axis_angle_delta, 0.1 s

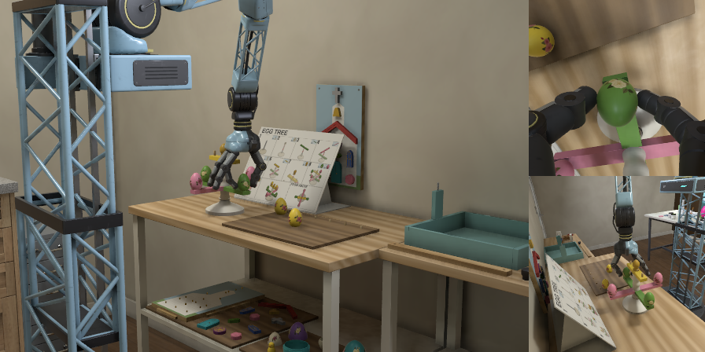R 645 362 122, 1 0 -100, -97 26 -1, 40, tips 0 -33 176, 30 106 170, 0 31 178, -30 106 170. Camera -668 -1558 527, 58 80 -16, 81 -59 -1

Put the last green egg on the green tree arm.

position: 0.0 0.0 0.2; gripper: 4.5; thumb: 0.0 -0.4 0.0; index: 0.0 0.1 0.0; middle: 0.0 0.3 0.0; ring: 0.0 0.1 0.0
